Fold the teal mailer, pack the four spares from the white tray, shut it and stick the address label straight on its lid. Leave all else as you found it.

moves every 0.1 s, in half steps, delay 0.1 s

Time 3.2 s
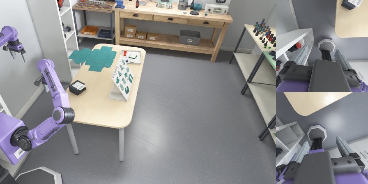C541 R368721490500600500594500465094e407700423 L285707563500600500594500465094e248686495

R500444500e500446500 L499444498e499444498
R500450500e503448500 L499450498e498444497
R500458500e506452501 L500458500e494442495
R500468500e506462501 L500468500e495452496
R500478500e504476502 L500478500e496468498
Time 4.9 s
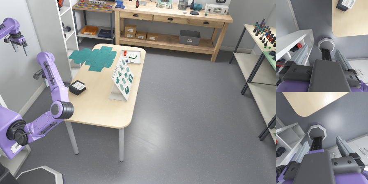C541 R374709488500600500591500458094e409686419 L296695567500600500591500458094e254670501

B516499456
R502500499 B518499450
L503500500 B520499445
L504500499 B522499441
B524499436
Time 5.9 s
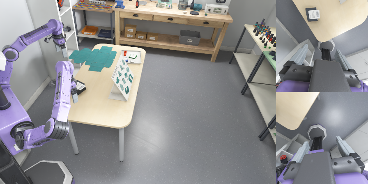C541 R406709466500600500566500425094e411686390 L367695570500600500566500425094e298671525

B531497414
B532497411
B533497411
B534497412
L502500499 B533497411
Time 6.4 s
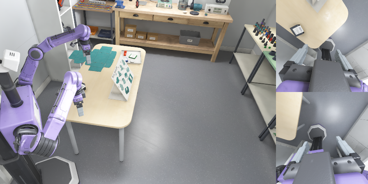C541 R423709442500600500540500408094e404686369 L418695552500600500540500408094e338671532

B533497410
B533497411
B533497412
R499500498 B532497414
B532497415
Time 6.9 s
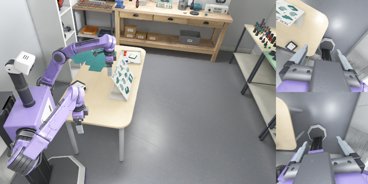C541 R432709410500600500506500400094e387686346 L465695515500600500506500400094e387671522

B531497418
B529497422
B528497426
B527498430
L498498501 B525498434
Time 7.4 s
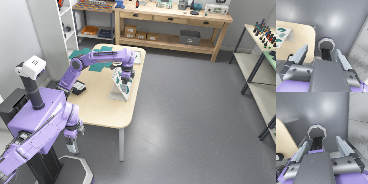C541 R431709384500600500478500402094e371686335 L492695476500600500478500402094e419671504

L500500503 B523498437
B521498441
B519498447
B517498453
R500498503 B516498459
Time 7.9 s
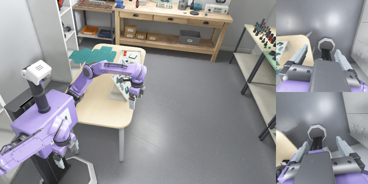C541 R426709367500600500460500408094e359686330 L504695446500600500460500408094e435671489

L500498503 B513499465
B510499472
B508499477
L498498504 B506499482
R500500503 L498500504 B503499489
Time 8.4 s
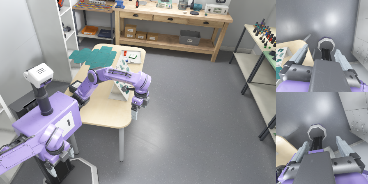C541 R423709358500600500451500413094e351686328 L508695428500600500451500413094e445671477

R501500502
hold
hold
hold
hold
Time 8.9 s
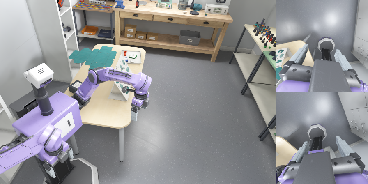C541 R422709357500600500450500414094e350686328 L508695427500600500450500414094e446670475

hold
hold
hold
B500500500
B501500501
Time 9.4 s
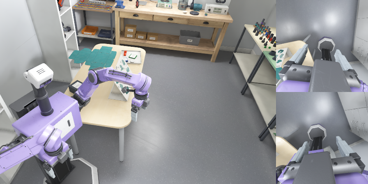C541 R422709357500600500450500414094e350686328 L508695427500600500450500414094e446670475

B504500503
B508500506
B512500510
B516500515
B519500519
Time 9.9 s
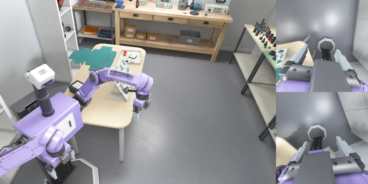C541 R426709356500600500450500413094e353686327 L511695426500600500450500413094e449670474

B523501522
L501500502 B526501525
B530501528
B533502530
R503500500 B537502533
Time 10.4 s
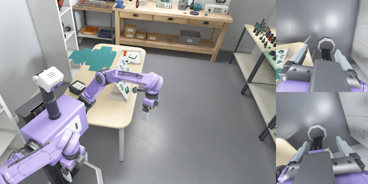C541 R445709353500600500457500410094e375686319 L525695429500600500457500410094e460670473

B540502535
B544502535
B547503538
B550503539
B552503540
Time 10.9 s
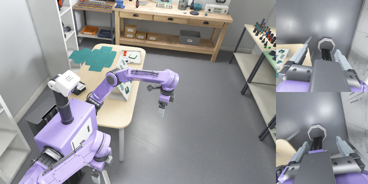C541 R476709353500600500468500405094e411686310 L546695438500600500468500405094e476670474

B555503540
R501500502 B558504542
B561504543
L502502503 B563504543
B565504543
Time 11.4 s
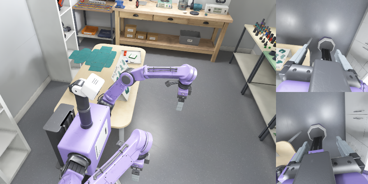C541 R516709358500600500483500401094e458686306 L572695453500600500483500401094e497670477

B568504545
B570504546
B571504548
B573504550
B575504551
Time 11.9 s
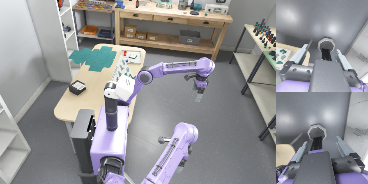C541 R557709369500600500499500400094e502686308 L597695472500600500499500400094e517670483

B576505553
B577505554
B578505553
B579505552
B580505555
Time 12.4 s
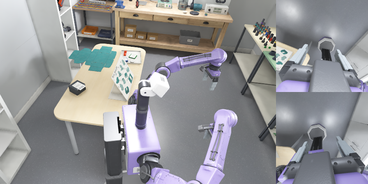C541 R604709391500600500518500402094e562686320 L623695500500600500518500402094e543670495

B581505554
B581504554
B581504554
B581504555
B581505556
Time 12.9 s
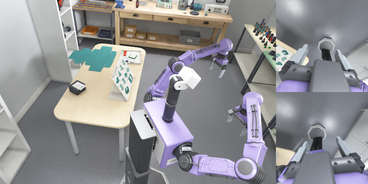C541 R652709428500600500540500408094e633686353 L646695539500600500540500408094e571670518

B581504555
B580504554
B580504553
B579504555
B578504553
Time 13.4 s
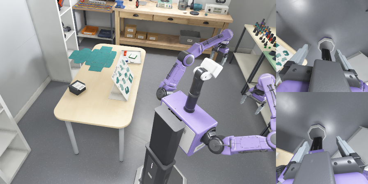C541 R688709470500600500558500419094e684686393 L659695577500600500558500418094e589670541

B576504553
B575504551
B574503550
B573503549
B571503549
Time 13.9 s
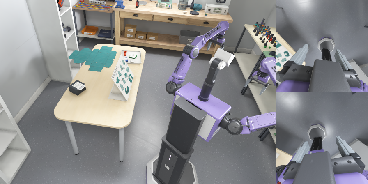C541 R710709511500600500571500430094e716686429 L664695611500600500571500430094e600670561

B569503548
B567503546
B565503545
B562502543
B560502540
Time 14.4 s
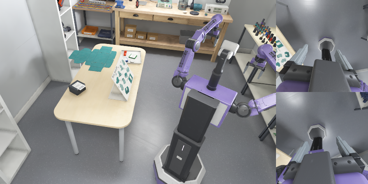C541 R725709555500600500582500443094e746686476 L662695645500600500582500443094e608670585

B557502539
B555502539
B552502536
B549502534
B546501532
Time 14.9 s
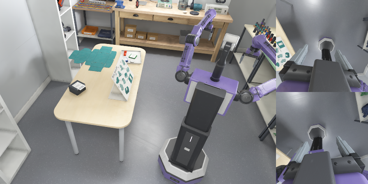C541 R732709595500600500590500456094e766686525 L656695675500600500590500456094e612670610

B543501529
L500498497 B540501527
B536501526
B533501522
B529501520
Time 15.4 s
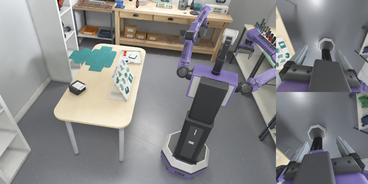C541 R733709621500600500594500465094e774686555 L650695694500600500594500465094e613670624

B526500517
R502500496 L502498496 B522500515
B519500513
B515500512
L499500498 B512500509
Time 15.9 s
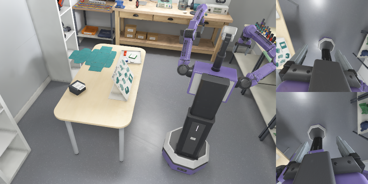C541 R734709636500600500595500470094e777686571 L646695704500600500595500470094e613670633

B508500507
hold
hold
hold
B500500500
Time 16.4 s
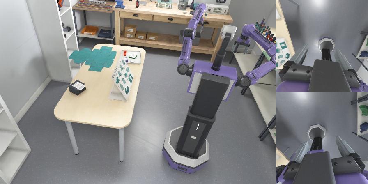C541 R733709638500600500596500471094e778686574 L645695705500600500596500471094e612670634

B503500503
B508500508
B514500515
B520500520
L498502504 B525501525
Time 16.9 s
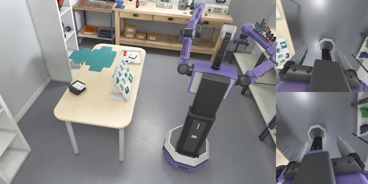C541 R732709643500600500597500474094e778686580 L642695708500600500597500474094e612670636

B530501531
B536501535
R497500502 B541501540
B546502547
L498502504 B550502553
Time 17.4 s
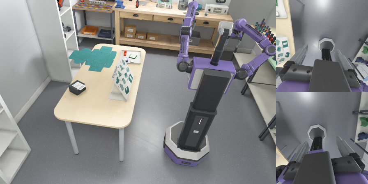C541 R725709669500600500599500486094e779686609 L628695722500600500599500486094e607670646

B554503557
R497500502 B558503561
B562504565
B566504568
L497502502 B569505572
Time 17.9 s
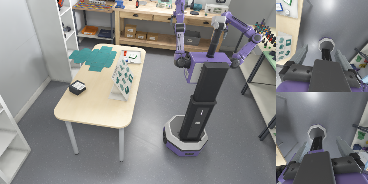C541 R703709714500600500599500511094e769686673 L596695742500600500599500511094e593670664

B571505574
R496500501 B573505577
B575506578
B577506581
B578506581
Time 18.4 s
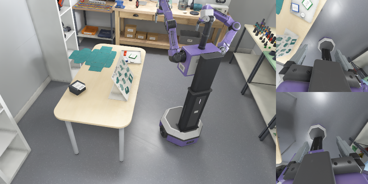C541 R665709758500600500593500538094e740686737 L555695755500600500593500538094e573670679

B579506581
B579506582
B579506582
B578507582
B577507582
